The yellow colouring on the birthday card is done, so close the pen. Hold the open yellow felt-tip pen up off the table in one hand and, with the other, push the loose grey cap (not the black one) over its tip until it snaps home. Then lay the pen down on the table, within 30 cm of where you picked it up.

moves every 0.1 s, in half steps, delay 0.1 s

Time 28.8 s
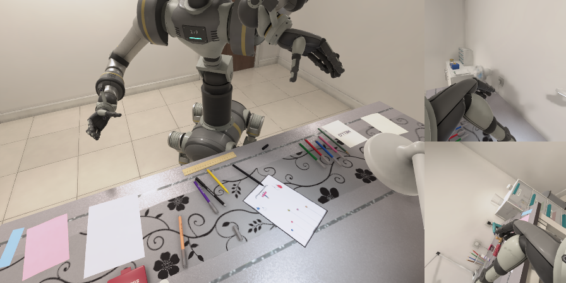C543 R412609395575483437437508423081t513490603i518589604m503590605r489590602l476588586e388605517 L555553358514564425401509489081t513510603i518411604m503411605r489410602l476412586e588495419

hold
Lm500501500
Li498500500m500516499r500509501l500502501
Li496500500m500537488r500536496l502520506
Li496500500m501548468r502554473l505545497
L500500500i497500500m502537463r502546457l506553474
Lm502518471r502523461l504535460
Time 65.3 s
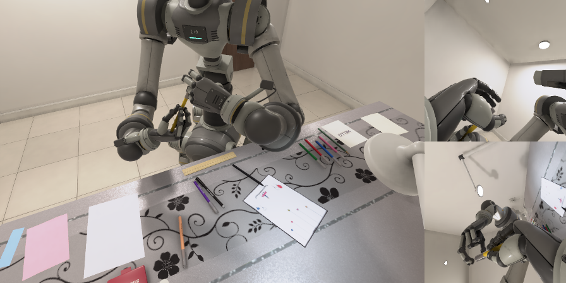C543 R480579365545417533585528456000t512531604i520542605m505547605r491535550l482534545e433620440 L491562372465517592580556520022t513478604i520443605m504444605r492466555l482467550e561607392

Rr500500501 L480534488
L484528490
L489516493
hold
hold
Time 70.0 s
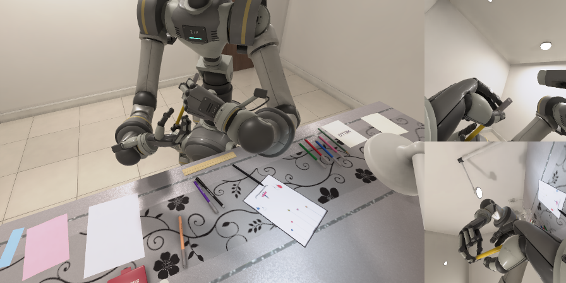C543 R477583363545417533585529456027t513520604i520559605m505559605r492534555l482534549e433619439 L489563370466515593581555521007t513472605i520452606m505453606r491465551l482466547e559608391

R475526497l500499501 L530460512498498497500
R466518515 L527478502490494490500
R449510533 L528492493483492485500
R436506548 L534496488477488480500
R428504557 L534506488474486477500
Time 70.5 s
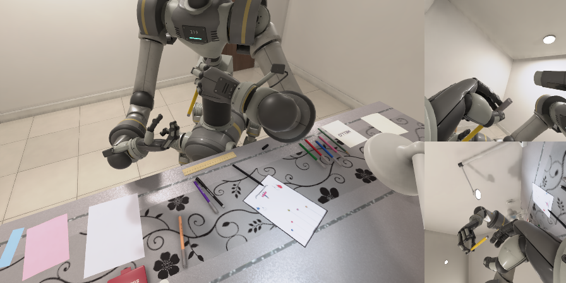C543 R467588367545417533585529456027t513520604i520559605m505559605r492533556l482533550e429620442 L497556371463525590584550520007t512472605i520452606m505453606r491465551l482466547e567603390

R429502562 L530520489473486476500
R431498565 L521538491473486476500
R433498564e455510562 L513554494473484476500
R439498559 L509568498473484476500
R447496550 L504576499474486474500
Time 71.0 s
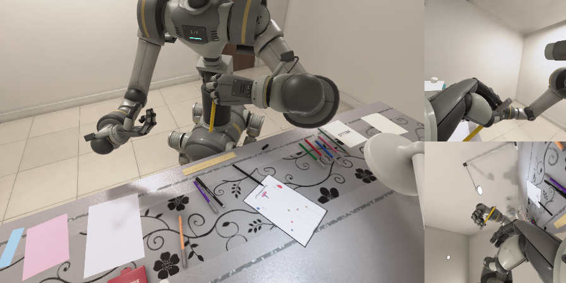C543 R449588383545417532585529456027t513520604i520559605m505559605r492533556l482533550e417625458 L503567368461554574591535522007t512472605i520452606m505453606r491465551l482466547e579596391

R460498540 L503580498474486474500
R471498528 L503580498473486476500
R484500518 L502578499473486476500
L502578499473484476500
L502580499473484476500
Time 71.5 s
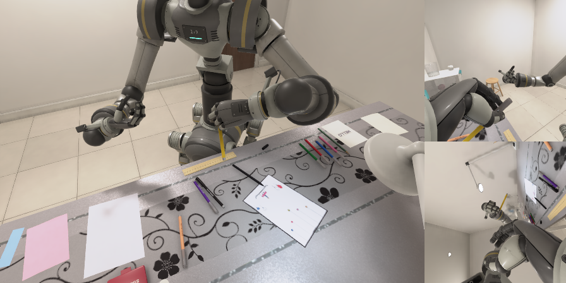C543 R440588392545417532585529456027t513520604i520559605m505559605r492533556l482533550e412625466 L504589367468578553594520528007t512472605i520452606m505453606r491465551l482466547e587595398

L503580498473486476500e530492525
L502580499473486476500
R500500500 L502580499474486477500
L502580499474484477500
L502580499473484476500
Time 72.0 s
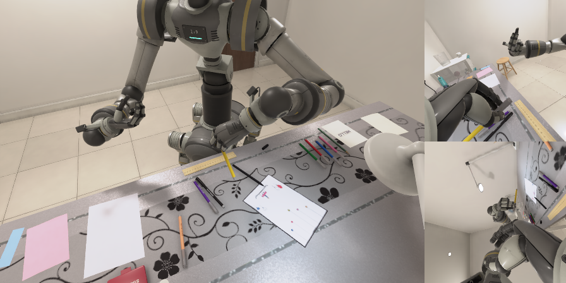C543 R440588392545417533585529456027t513520604i520559605m505559605r492533556l482533550e412625467 L505611366481594529592507538007t512472605i520452606m505453606r491465551l482466547e594594405

L500584500473486476500
L502588499473486476500
L502590499478486479500
L500590497483490485500
L499580498490494490500
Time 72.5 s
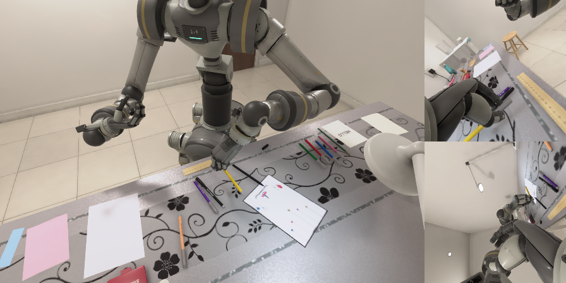C543 R440588392545417533585529456027t513520604i520559605m505559605r492533556l482533550e412625467 L506634365500600506587498549007t512472605i520452606m505453606r491465551l482466547e595599410

L500564500493498495500t501495498m500504498
L500546500
L500530500499500498500
L500518500
L500510500
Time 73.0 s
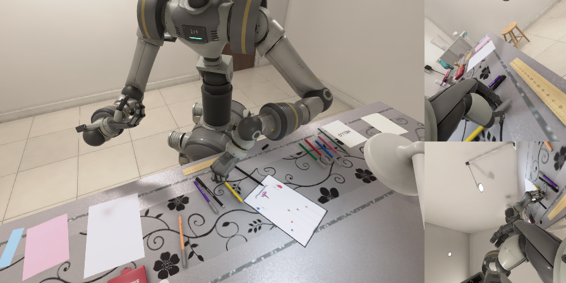C543 R440588391545417533585529456027t513520604i520559605m505559605r492533556l482533550e412625467 L505647365503600502586496550007t513473604i520453606m505453605r491465551l482466547e593605414

L501506502
hold
hold
hold
Lt500497499i500501499m500502499
Lt500499500i500501500m500501500
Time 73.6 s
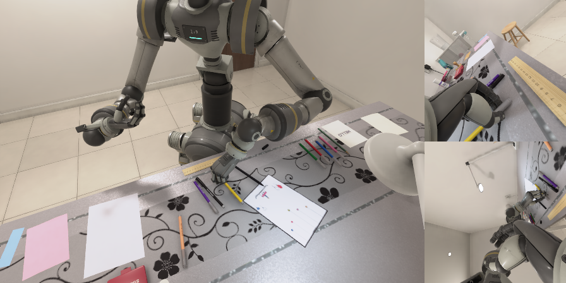C543 R440588392545417533585529456027t513520604i520559605m505559605r492533556l482533550e412625467 L506649365503600502586496550007t513473604i520453606m505453605r491465551l482466547e592605414

Lt500501500i500499500m500499500
hold
Lt500501500i500498500m500498500
Lt500501500i500498500
Lt500505500i500493500m500495500
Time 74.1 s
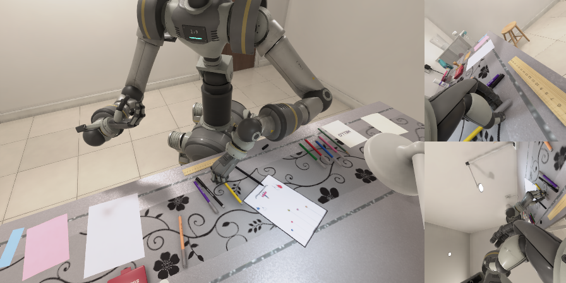C543 R440588391545417533585529456027t513520604i520559605m505559605r492533556l482533550e412625467 L506649365503600502586496550010t513474604i520452606m506452605r491465551l482466547e592605414

Lt500506500i500489500m500492500r500500502l500500501
Lt500504500i500492500
Li500495500r500500502
Lt500499500i500498500r500500502l500500501
Ll500500501
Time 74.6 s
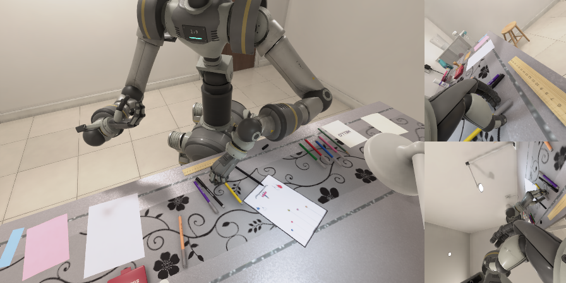C543 R440588392545417533585529456027t513520604i520559605m505559605r492533556l482533550e412625467 L506649365503600502586496550024t513479604i520442605m506443606r491466554l481466548e592605414

L500496500r500500502
L500488500l501500501
L500470497i500501500
L500452500r500501501
L500434500l500501501
L500422500
